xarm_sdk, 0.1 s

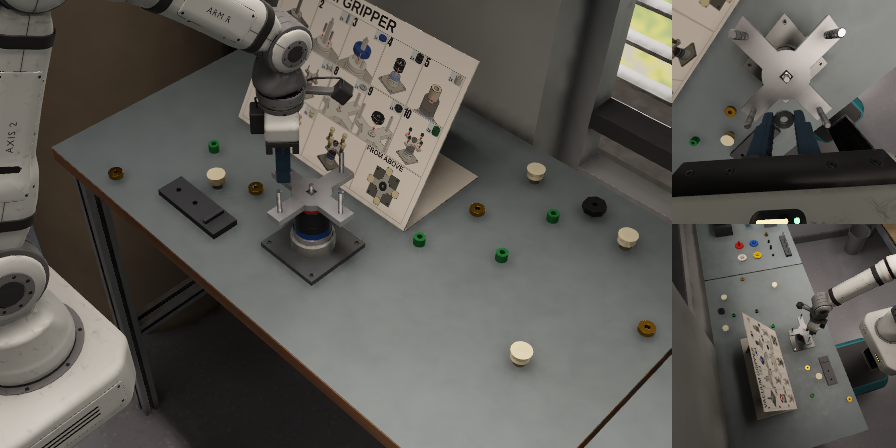R 488 -70 167, -2 1 -100, -68 -73 0, 22. Base. Camera -181 -833 1068, 50 49 -71, 70 -72 0
arm.set_servo_cartesian([488.5, -70.4, 166.9, 179.8, 1.2, -42.7])
arm.set_gripper_position(174)
base.move(0.0, 0.0, 0.0)

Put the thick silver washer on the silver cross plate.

arm.set_servo_cartesian([509.3, -98.9, 161.7, 179.7, 0.7, -46.7])
arm.set_gripper_position(103)
